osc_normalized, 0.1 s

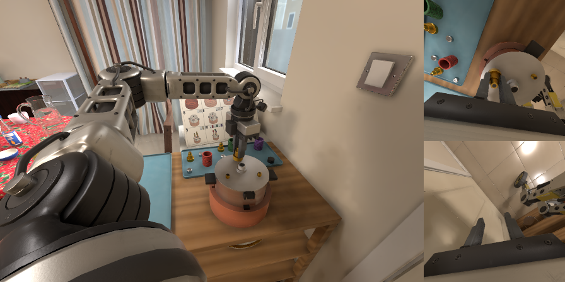R 211 -431 194, 0 0 -100, -66 75 0, 44. L 414 383 172, 0 0 -100, -19 -98 0, 20. Base. Head 55 33. Camera 91 73 493, 48 69 -54, 82 -57 0

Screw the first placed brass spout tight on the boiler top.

[0.000, 0.000, 0.000, 0.000, 0.000, 0.000, 0.20, 0.000, 0.000, 0.000, 0.000, 0.000, 0.000, 0.27, 0.000, 0.000, 0.000, 0.000, 0.000]
